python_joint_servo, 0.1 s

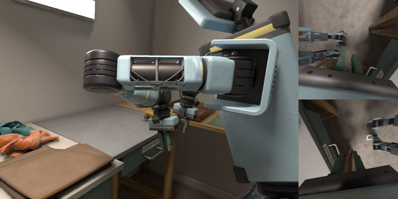R joints 111 22 -107 131 70 -80 21, 319 -57 874, 12 1 -99, -99 -2 -12, 30. L joints 113 42 -112 134 87 -73 2, 278 155 863, -23 -2 -97, 97 3 -23, 19. Torso joints 436. Base. Camera -58 792 1192, 55 -81 -19, -82 -57 7
right.servo_j([1.946, 0.385, -1.865, 2.290, 1.225, -1.393, 0.366])
right.gripper.move(0.030)
left.servo_j([1.964, 0.740, -1.951, 2.344, 1.525, -1.269, 0.040])
left.gripper.move(0.019)
torso.move(0.436)
base.move(0.000, 0.000, 0.000)

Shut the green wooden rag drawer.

finish()
